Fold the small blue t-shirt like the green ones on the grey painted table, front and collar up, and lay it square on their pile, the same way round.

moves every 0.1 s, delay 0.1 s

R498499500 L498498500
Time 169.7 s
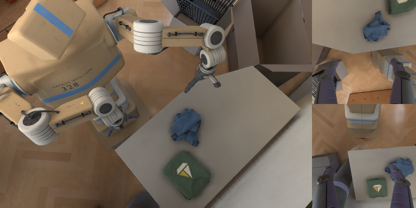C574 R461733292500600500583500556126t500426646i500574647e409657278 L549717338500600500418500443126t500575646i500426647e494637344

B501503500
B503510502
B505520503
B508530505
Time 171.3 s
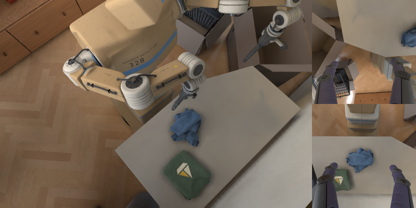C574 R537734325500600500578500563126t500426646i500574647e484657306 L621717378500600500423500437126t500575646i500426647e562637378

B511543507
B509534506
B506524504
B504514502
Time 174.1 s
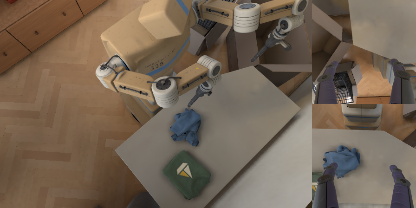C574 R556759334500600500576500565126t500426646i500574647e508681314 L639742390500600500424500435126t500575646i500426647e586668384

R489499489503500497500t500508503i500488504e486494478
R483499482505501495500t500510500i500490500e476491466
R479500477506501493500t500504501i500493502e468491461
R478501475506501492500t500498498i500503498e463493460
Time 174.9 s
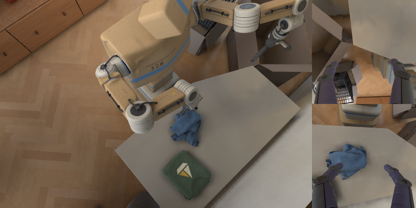C574 R542760318519597514576476561099t500442646i500558647e481679286 L639742390500600500424500435126t500575646i500426647e586668384

R478504474508501492500t500507500i500489500
R479504475508501491500t500506500i500488500
R479505476508501491500t500506500i500488500
R479507475508501490500t500507500i500488500
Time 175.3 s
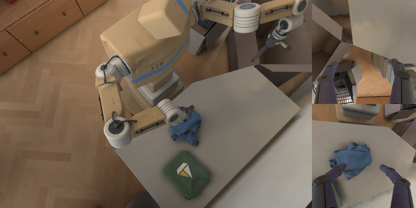C574 R534762308531592525572460556077t500450646i500544647e460688276 L639742390500600500424500435126t500575646i500426647e586668384

R480507475508501489500t500507500i500488500
R481509475509502489500t500508500i500488500
R481511476509502489500t500508500i500489500
R482514477509502489500t500511500i500495500
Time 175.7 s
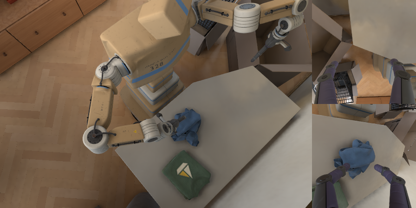C574 R526766298546582534566443549054t500460646i500530647e439699272 L639742390500600500424500435126t500575646i500426647e586668384

R483516478509501488500t500512500i500496500
R485518480509501488500t500503500i500496499
R486521480509502488500t500506498i500486496
R487522482509502488500t500504500i500499500
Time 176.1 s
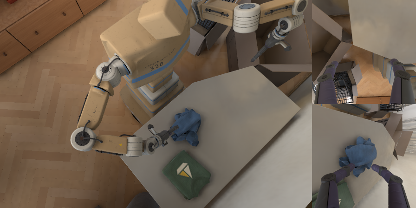C574 R520774289560567543555426539037t500469646i500523645e425709275 L639742390500600500424500435126t500575646i500426647e586668384

R488522483508501489500t500506499i500495499
R490519486507501491500t500502501i500506502e496512503
R494513491505501493500
R497507497502501496500
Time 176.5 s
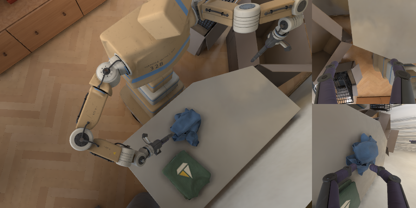C574 R516781283568555548545417531032t500474646i500522646e422714276 L639742389500600500424500435126t500575646i500426647e586668384

R499502500
hold
hold
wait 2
R501497503
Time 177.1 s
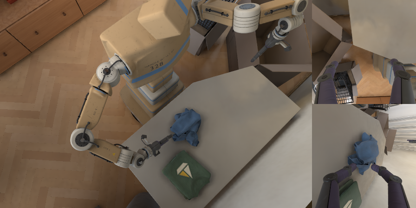C574 R515782282570553548544415530035t500474646i500525647e422715276 L639742390500600500424500435126t500575646i500426647e586668384

R501496503
hold
hold
hold
R500499501498498500500i500501500
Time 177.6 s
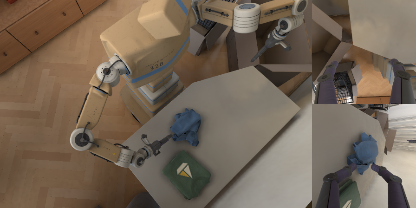C574 R516782283570553548544415530035t500474646i500525647e421715276 L639742390500600500424500435126t500575646i500426647e586668384

R500499501494495499500t500499500i500502500
R501498501490492498500
R502498502488489498500t500498500i500502500
R502498502487488499500
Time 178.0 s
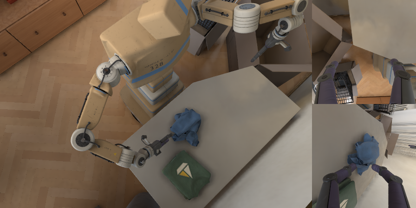C574 R516782283566557548538419545038t500472646i500527647e424713275 L639742390500600500424500435126t500575646i500426647e586668384

R501499501486488499500t500498500i500502500
R501499501486488498500i500501500
R502499501487488498500t500498500i500502500
R502499501487488498500t500499500i500501500
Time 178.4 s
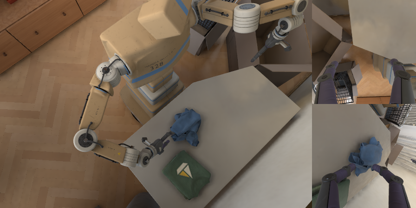C574 R516782283559566547527429565042t500470646i500529647e428710274 L639742390500600500424500435126t500575646i500426647e586668384

R502499502487489498500t500499500i500502500
R501500502486489498500t500499500i500501500
R501500502486488498500t500498500i500502500
R502500502486488499500
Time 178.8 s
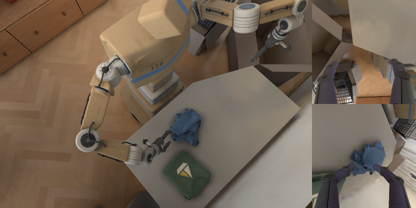C574 R517783283553573543513443581045t500469646i500530647e431707273 L639742390500600500424500435126t500575646i500426647e586668384

R502500501486488499500i500502500
R502500502487488498500t500499500
R501500502487488498500t500498500
R501500502486489498500i500501500
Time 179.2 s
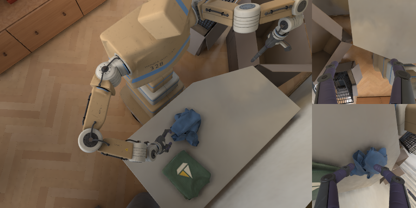C574 R518784283548580537497459591048t500467646i500532647e434704272 L639742390500600500424500435126t500575646i500426647e586668384

R501500502486488498500t500499500e509490499
R502502501488487499500
R503503501489486501500
R504504502489486501500
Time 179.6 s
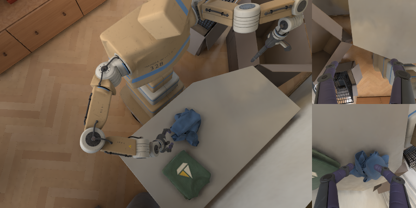C574 R518785283542585531479476595049t500467646i500532647e439701272 L639742390500600500424500435126t500575646i500426647e586668384

R504506502489486501500
R504508502490485501500
R504508502490485502500
R504509502490485502500
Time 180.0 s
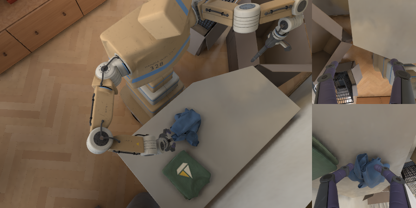C574 R520789283534590526459489591049t500467646i500532647e447699272 L639742390500600500424500435126t500575646i500426647e586668384

R504509502490486501500
R503508502492489501500
R502506502494492501500
R500503502496496500500
